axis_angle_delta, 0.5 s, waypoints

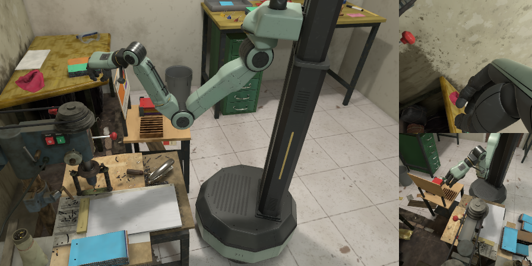R 723 122 955, 39 -39 -83, 92 15 36, 8, tips 19 42 148, 31 70 150, 8 70 150, -13 49 80. Base. Camera 60 1142 1561, 16 -77 -62, -97 -23 3

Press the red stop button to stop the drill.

position: 3.6 18.6 5.2; rotation: -0.71 -0.03 0.70 25.7; gripper: 0.8; thumb: 0.0 0.0 0.0; index: 0.0 0.0 0.0; middle: 0.0 0.0 0.0; ring: 0.0 0.0 0.0
base: 0.0 0.0 0.0
